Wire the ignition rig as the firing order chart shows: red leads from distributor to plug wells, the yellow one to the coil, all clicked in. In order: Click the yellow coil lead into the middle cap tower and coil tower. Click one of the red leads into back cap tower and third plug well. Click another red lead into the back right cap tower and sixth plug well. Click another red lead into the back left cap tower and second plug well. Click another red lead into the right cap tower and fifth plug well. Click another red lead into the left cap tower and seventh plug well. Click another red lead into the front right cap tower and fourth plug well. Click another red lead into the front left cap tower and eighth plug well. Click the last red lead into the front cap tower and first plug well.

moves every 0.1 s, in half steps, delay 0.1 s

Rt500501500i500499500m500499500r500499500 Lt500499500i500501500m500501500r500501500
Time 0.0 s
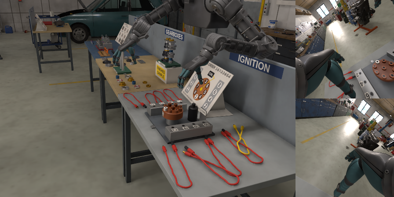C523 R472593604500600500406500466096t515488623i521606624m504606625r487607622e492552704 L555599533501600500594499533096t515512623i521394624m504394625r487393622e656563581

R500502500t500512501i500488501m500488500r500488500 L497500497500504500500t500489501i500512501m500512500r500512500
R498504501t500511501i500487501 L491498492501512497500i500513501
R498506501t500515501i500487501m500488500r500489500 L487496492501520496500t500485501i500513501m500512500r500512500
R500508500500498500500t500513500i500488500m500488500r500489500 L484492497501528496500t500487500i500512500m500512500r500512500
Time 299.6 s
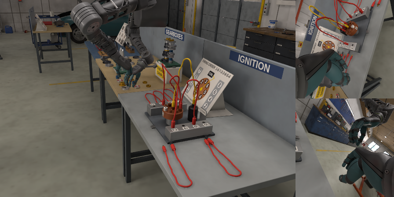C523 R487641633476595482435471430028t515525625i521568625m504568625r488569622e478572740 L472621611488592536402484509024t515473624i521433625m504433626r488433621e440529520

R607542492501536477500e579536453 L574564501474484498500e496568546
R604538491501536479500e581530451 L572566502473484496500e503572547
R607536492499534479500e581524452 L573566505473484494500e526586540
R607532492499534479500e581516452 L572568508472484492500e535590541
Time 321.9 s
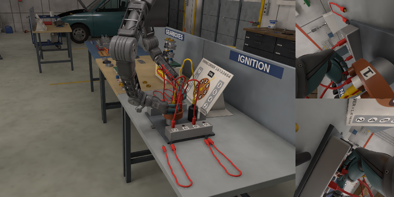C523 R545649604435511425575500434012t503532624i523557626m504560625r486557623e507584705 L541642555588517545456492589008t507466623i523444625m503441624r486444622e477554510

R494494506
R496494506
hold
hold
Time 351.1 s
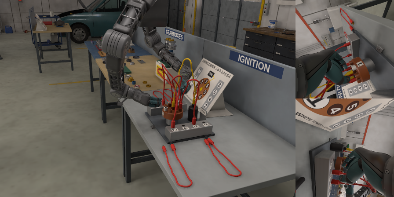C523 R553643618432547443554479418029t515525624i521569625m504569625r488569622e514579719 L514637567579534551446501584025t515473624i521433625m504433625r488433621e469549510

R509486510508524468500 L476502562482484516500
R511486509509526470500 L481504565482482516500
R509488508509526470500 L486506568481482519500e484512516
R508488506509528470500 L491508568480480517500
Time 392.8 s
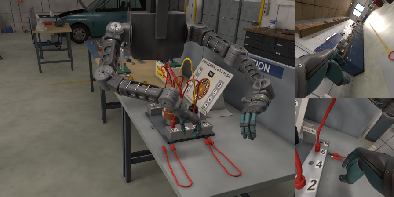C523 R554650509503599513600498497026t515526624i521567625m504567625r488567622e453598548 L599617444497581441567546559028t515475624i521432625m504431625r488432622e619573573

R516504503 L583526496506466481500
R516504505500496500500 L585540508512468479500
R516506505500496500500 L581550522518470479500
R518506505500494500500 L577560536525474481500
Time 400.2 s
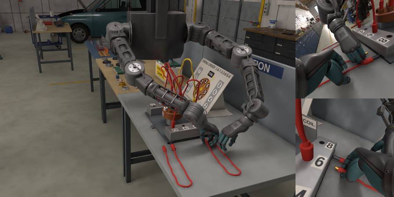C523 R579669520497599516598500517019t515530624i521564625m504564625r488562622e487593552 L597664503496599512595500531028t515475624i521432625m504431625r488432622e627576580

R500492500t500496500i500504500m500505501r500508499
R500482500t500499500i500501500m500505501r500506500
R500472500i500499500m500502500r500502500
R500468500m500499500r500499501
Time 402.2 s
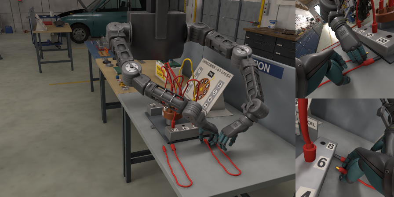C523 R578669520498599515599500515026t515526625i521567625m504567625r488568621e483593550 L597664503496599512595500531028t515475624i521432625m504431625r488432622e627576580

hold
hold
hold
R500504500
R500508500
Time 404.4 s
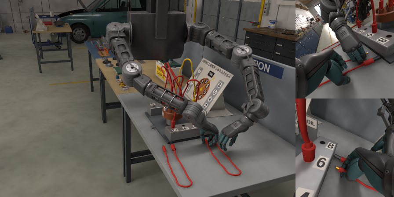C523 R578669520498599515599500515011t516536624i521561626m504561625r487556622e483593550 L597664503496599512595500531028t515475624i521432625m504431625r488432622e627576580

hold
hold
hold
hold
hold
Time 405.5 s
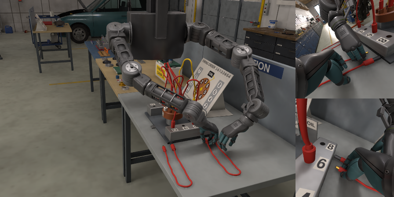C523 R578669520498599515599500515010t516536624i520561626m504561624r487557622e483593550 L598664503496599512595500531028t515475624i521432625m504431625r488432622e627576580

R490470482 L494498506
R477454474 L487494513
R464448474502498499500 L480490521501500502500
R446446482 L472486537e533474519
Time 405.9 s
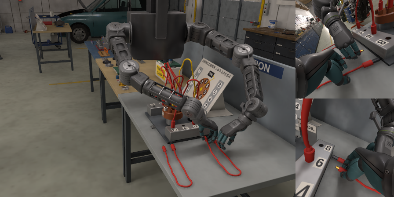C523 R574661516498599515599500516010t515536624i520561626m504561624r487557622e478589546 L595662505496599512595500531028t515475624i521432625m504431625r488432622e630575582

R434452492 L465482547
R433460501 L459484554
R442470510500502500500 L458490552
R463482514 L466502543500500500500
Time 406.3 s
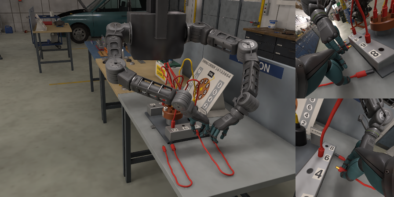C523 R562652516498599515599499516010t515536624i520561626m504561624r487557622e461586542 L587659515496599512595500531028t515475624i521432625m504431625r488432622e638569587

R483490512 L475510531
R496496508501500502500 L487510517
hold
hold
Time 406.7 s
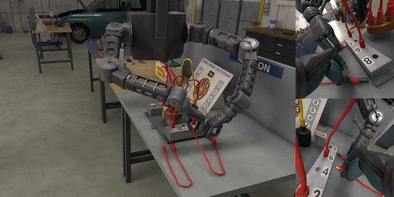C523 R559651518498599515599500515010t515536624i520561626m504561625r487557622e458586541 L584661519496599512595500531028t515475624i521432625m504431625r488432622e639568589

hold
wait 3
L501498502500506500500
L503496503500512500500
L507496502502520499500
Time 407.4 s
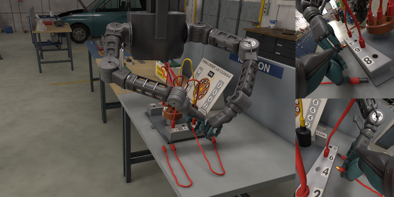C523 R559651518498599515599500515010t515536624i520561626m504561625r487557622e458586541 L584661519496599512596500528028t515475624i521432625m504431625r488432622e639568588

L509496503502524499500
L509496503502528499500
L511496507502530499500
L508498506503530501500
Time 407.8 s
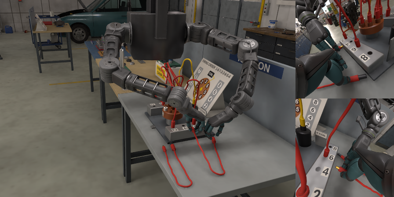C523 R559651518498599515599500515010t515536624i520561626m504561625r487557622e458586541 L586660520499599514599500511028t515475624i521432625m504431625r488432622e636569586

L508502504503526501500
L508506504502520499500
L506508504500516500500
hold
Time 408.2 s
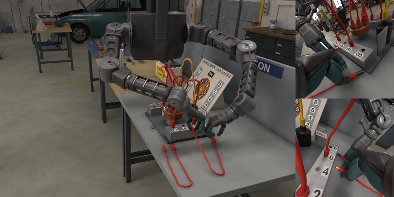C523 R559651518498599515599500515010t515536624i520561626m504561625r487557622e458586541 L588660521501599515600500494028t515475624i521432625m504431625r488432622e633571584

hold
hold
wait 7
L501518502
L502534506499500498500
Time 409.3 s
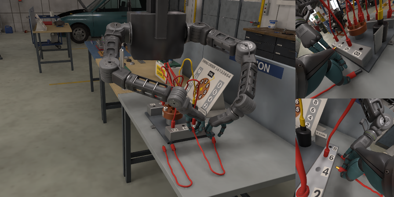C523 R559651518498599515599500515010t515536624i520561626m504561625r487557622e458586541 L588662521501599514600500492028t515475624i521432625m504431625r488432622e633572583

L501542508
L499534504
L501526502
L501518502
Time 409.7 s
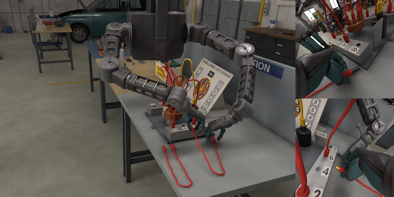C523 R559651518498599515599500515010t515536624i520561626m504561625r487557622e458586541 L588668523501599514600500492028t515475624i521432625m504431625r488432622e631575583

L501510502
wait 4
Lm500499501
hold
hold
hold
Lm500499502
hold
hold
Lm499498501
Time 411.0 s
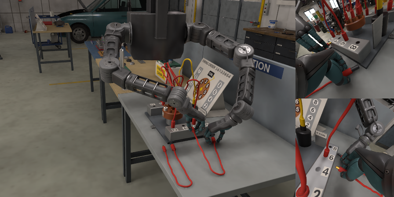C523 R559651518498599515599500515010t515536624i520561626m504561625r487557622e458586541 L588670523501599514600500492028t515475624i521432625m504432625r488432622e631576583

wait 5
Lm500498502
hold
Lm500497502
hold
hold
hold
hold
Lm499497501
hold
Lt500496500i500503500m500502501r500504500
Lt500495500i500505500m500505500r500506500
L501508502t500495500
Lt500495500i500505500m500506500r500506500
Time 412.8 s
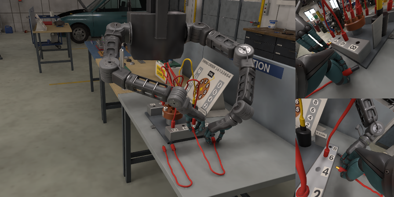C523 R559651518498599515599500515010t515536624i520561626m504561625r487557622e458586541 L588670523501599514600500492021t515471624i521435625m504435625r488436622e631576583

Lt500496500i500505500m500504500r500506500
Lt500498500i500505500m500504501r500506500
Lt500498499i500501499m500499500r500503500
Lt501489496i499505498m500501499
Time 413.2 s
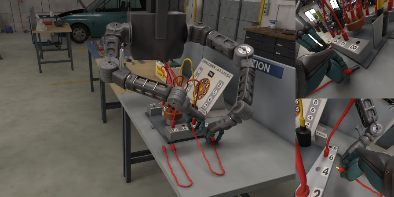C523 R559651518498599515599500515010t515536624i520561626m504561625r487557622e458586541 L587670522501599514600500492016t515470625i521439626m504439625r488443622e631576583

Lt502479493i499511496m500505498r500502500
R498490494499498498500 L501494502498502501500t502476491i499514495m500507498
R498480486499498496500 L497480499492508502500
R494470481498496494500 L492464496486514502500t502479492
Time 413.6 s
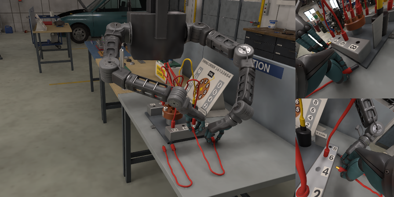C523 R559650517498599514599499516010t515536624i520561626m504561625r487557622e457585541 L588669523501599513600500491011t516465623i521439625m504439624r488443622e632575584

R490468482497492490500 L490458495480520504500r500501499
R484468489494490489500 L488458496477526506500i500513496
R479470494494488489500 L489460497475528508500
R477470499494488487500 L486460496475530508500
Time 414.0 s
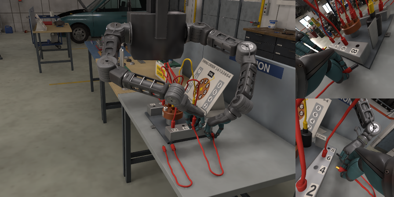C523 R557644514504599512598494521010t515536624i520561626m504561625r487557622e453584541 L586661521498600498597501476009t516464623i521440625m504440624r488443622e636571586

R475472502493488485500 L488464496476530510500
R475474506493488485500 L485466494476532510500
R471476509493488485500 L485468494477532512500
R470476512491486484500 L483470493477532512500
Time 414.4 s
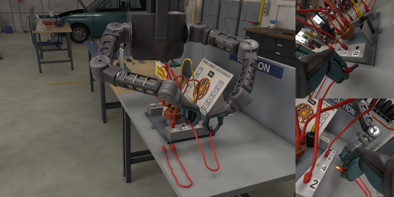C523 R552638514513599508594486530010t515536624i520561626m504561625r487556622e445585542 L583654520490598482589501455009t516464623i522440625m504440624r488443622e639569588

R469478514490486482500 L484472495479532513500
R468480519489486480500 L484472495479532513500
R466482519487486481500 L485474494479532513500
R467480521487486481500 L485474492480532515500
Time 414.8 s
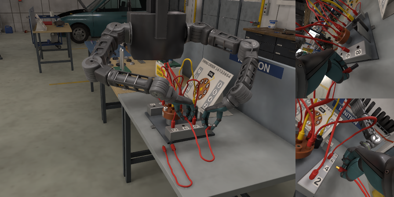C523 R546633517525597502589477540010t515536624i520561626m504561625r488556622e434586545 L579647518476593471577500437009t516464623i522440625m504440624r488443622e639570589

R466480524487486479500 L483474493480532517500
R464482526484486478500 L482474491481532519500
R461484530482484476500 L482476491483532518500
R462484531479482475500 L482478491483530520500
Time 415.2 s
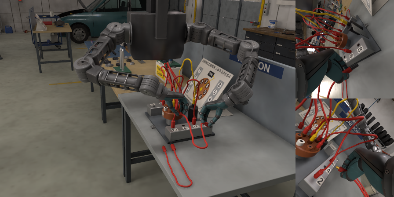C523 R540629522539592495580469551010t515536624i520561626m504561625r488556622e423589551 L575642516458584466561498421009t516464623i522440625m504440624r488444622e638571588

R461486534479482473500 L482478489484530522500
R461488536479482473500 L482480491487528523500e482504485
R464490537477482474500 L480480490488528523500e477504482
R466490536476482472500 L482482489488524523500
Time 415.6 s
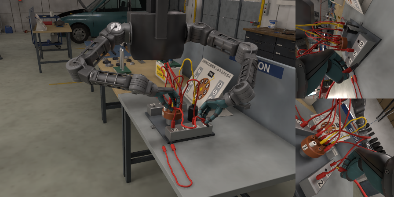C523 R533626529556582487567464566010t515536624i520561626m504561625r488556622e412591560 L571637514439573468545498410009t516464623i522440625m504440624r488443622e634573585

R468492536474482473500 L482486491488522523500
R468494538475482475500 L483488493491518524500
R472496537475482475500 L483488493494516525500
R475498533475482475500 L485490492494514525500
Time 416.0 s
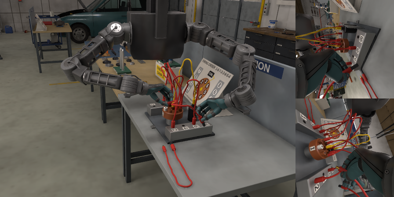C523 R527624536572567482551466579010t515536624i520561626m504561625r488556622e404593569 L566633513424559473532497405009t516464623i522440625m504440624r488443622e630576582

R478500535473482475500 L485492492493512523500
R480500536471482476500 L485492494494510525500
R481502533471482476500 L486494496495508525500
R488504533473482475500 L486496496495506525500
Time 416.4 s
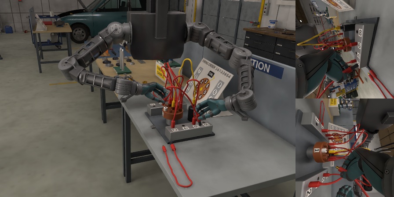C523 R522623543585550480536475590010t515536624i520561626m504561625r488556622e399595576 L563631511413543477524497403009t516464623i522440625m504440624r488443622e625581580

R492508532473482475500 L489500497495504525500
R498510532471482476500 L489502499496502527500
R502512531472482478500 L490504501496500527500
R509512529472484480500 L490506501497498524500
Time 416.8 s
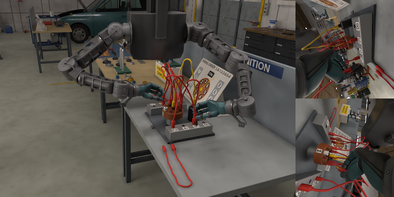C523 R522624550595528484519490598010t515536624i520561626m504561624r488556622e399598580 L560630511406524478522499403009t516464623i522440625m504440624r488443622e620585579

R514516525475486481500 L494508502496498520500
R522518522480488485500 L497510505497498516500
R525518517487492492500 L500510506499498511500
R520510510494496496500 L501508504
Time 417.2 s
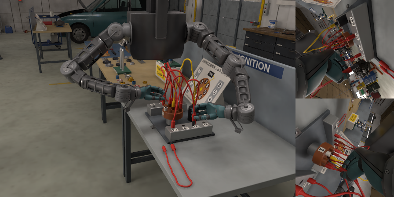C523 R525626555598517489511502599010t515536624i520561626m504561624r488556622e402603581 L559632512404514476524499403009t516464623i522440625m504440624r488443622e619589580

R509504503
hold
hold
hold
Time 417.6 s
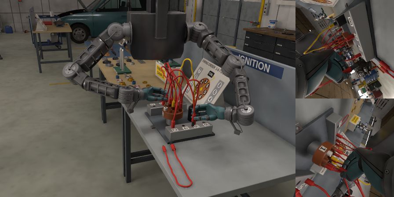C523 R527627556598515490510503599010t516536624i520561626m504561624r488556622e403604581 L559632512404512476524500403009t516464623i522440625m504440624r488443622e618590580

hold
L503500501 B500500499
R502500499 L504500501 B500500498
R504500501500498500500 L505500503500498500500 B500500497
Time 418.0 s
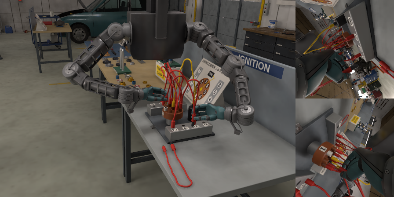C523 R527627555598515489510503599010t516536624i520561626m504561624r488556622e403604581 L559632512404513476524500403009t516464623i522440625m504440624r488443622e619590580

R504500501 L507500502 B500500496
R506500500500498500500 L509500503500498500500 B500500495
R506500500500498500500 L511500503501498502500 B500501494
R508500499498496501500 L512500504501496502500 B500501493
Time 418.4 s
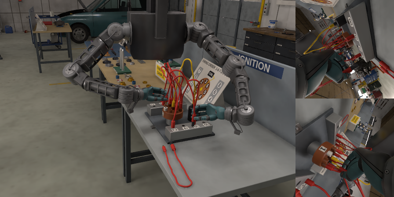C523 R527627555598515489510503599010t516536624i520561626m504561624r488556622e403605582 L559633512404513476524500403009t516464623i522440625m504440624r487443622e620590580

R511500501 L515500506500496500500 B500501491
R511500503500496500500 L517498507500496500500 B500500490
R511500501500496500500 L517500507500496500500 B500500489
R511500501500494500500 L520500508500496500500 B500500489
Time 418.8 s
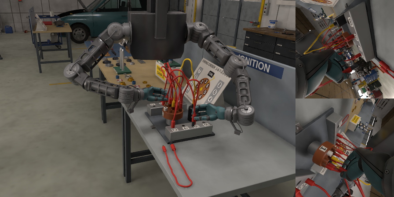C523 R527627556598516489510504599010t516536624i520561626m504561624r488556622e404606584 L560632512404512476524500403009t516464623i522440625m504440624r487443622e622590580

R515500499500494500500 L521500508500494500500 B500501488
R515500501500494500500 L524500509500494500500 B499501487
R517500501500494500500 L525500511500494500500 B499501485
R516500503500494500500 L525500511500494500500 B500501484
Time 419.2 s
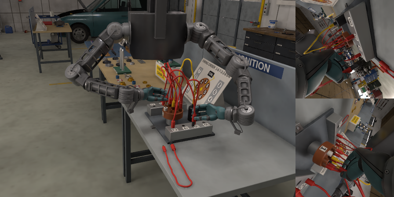C523 R527627556598516490510504599010t516536624i520561626m504561624r488556622e405607586 L560632512404512475525500403009t516464623i522440625m504440624r487443622e625590580

R516500499500494500500 L526500508500494500500 B500501484
R518498498500494500500 L530498509500494500500 B500501483
R520500504500492500500 L530500515501492502500 B500501482
R522500503500492500500 L532500515501492502500 B500501481
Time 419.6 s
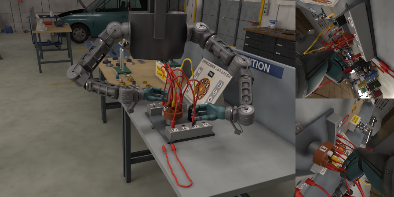C523 R527627556598516490510503599010t516536624i520561626m504561624r488555622e407609588 L560632512404512476524500403009t516464623i522440625m504440624r487443622e628589579

R523500501499492498500 L533500512500492500500 B499501481
R521500501500492500500 L533500512500492500500 B500501480
R521500501500490500500 L536502513500492500500 B500501479
R523500499500490500500 L538500513500492500500 B500501478
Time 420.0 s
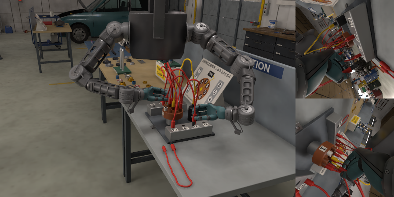C523 R527627556598515490510503599010t516536624i520561626m504561624r488555622e409610591 L560633513404512475525500403009t516464623i522440625m504440624r487442622e631589578

R525500500500490500500 L537498515500490500500 B499501477
R526500502500492500500 L539500517500490500500 B499501477
R527500504500492500500 L539500517500490500500 B500502476
R526500502500490500500 L540500514500490500500e532484527 B500502476
